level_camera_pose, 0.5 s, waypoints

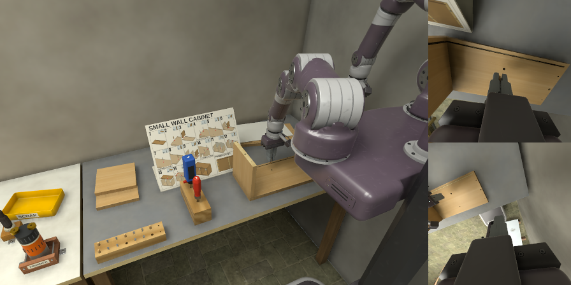R 542 536 975, 0 100 -1, 98 0 19, 0. L 248 766 971, -1 100 -1, 93 2 38, 6. Base. Camera 1659, -1 57 82, 100 2 0
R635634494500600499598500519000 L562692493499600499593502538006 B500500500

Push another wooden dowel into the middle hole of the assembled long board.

L565696495499600500593501538000
